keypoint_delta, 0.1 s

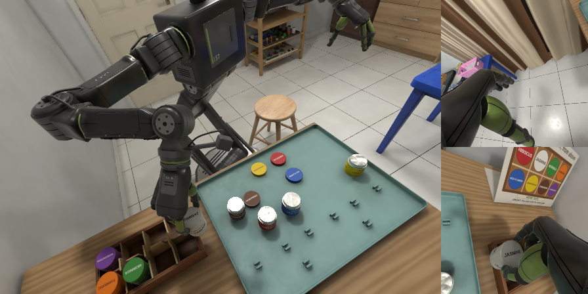R -141 431 194, 1 100 1, -27 1 -96, 29, tips 15 16 124, 15 75 125, 6 45 63, -10 42 56, -22 42 51. L 402 361 764, 0 100 0, -78 0 63, 96, tips 15 12 123, 21 -106 124, 4 -106 125, -13 -107 122, -28 -104 102. Base. Camera 570, -12 73 68, 99 17 0

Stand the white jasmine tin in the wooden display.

R454501474496501484504500514t502523495i503477495m500500500r500500500l500500500 L500500500
